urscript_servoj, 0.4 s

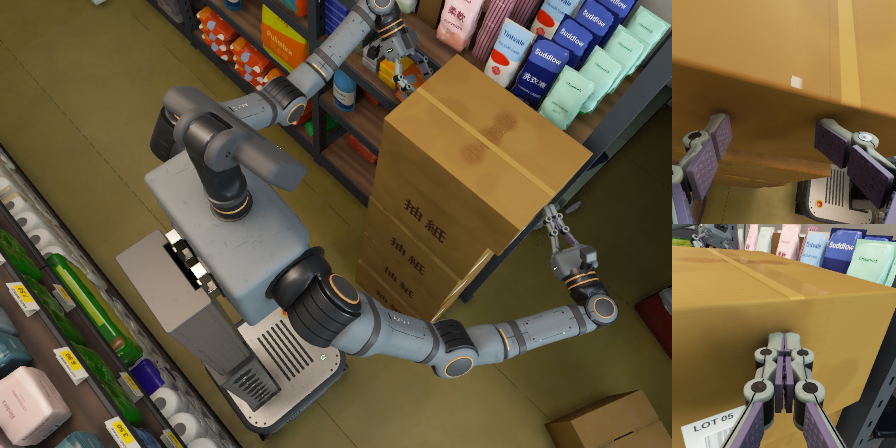R joints 36 36 49 119 -88 84, 632 -325 1252, 41 91 1, 90 -41 12, 0. L joints 55 8 58 60 -108 -55, 642 103 1251, -2 -79 -62, -94 -19 27, 84. Torso joints 925. Camera -51 -390 2277, 27 31 -91, 77 -63 1
servoj([0.6370, 0.6336, 0.8577, 2.0808, -1.5441, 1.4705]) # right
rq_move(255) # right
servoj([0.9514, 0.1381, 1.0082, 1.0556, -1.8802, -0.9624]) # left
rq_move(54) # left
set_torso([0.925])

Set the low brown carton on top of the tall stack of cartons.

servoj([0.6322, 0.5960, 0.8411, 2.0585, -1.5427, 1.4425]) # right
servoj([0.9251, 0.1145, 0.9932, 1.0683, -1.8602, -1.0295]) # left
rq_move(67) # left
